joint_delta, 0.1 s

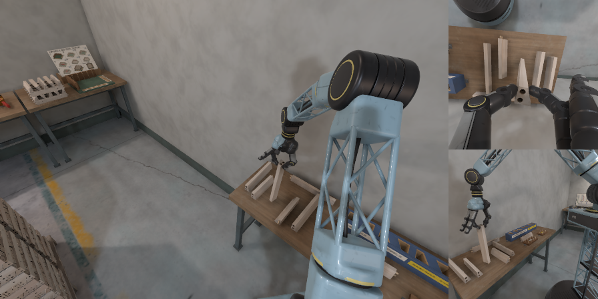R joints 25 39 14 95 -11 47 -48, 742 -191 298, 0 1 -100, 75 66 1, 18, tips 0 -22 175, 30 103 173, 0 19 177, -30 103 173. Torso joints 579. Base. Camera 26 193 1020, 76 -10 -64, -13 -99 0

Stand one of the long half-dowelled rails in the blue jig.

R532480505505504520464485t500512496i500505497m500482493r500505497 B500500500
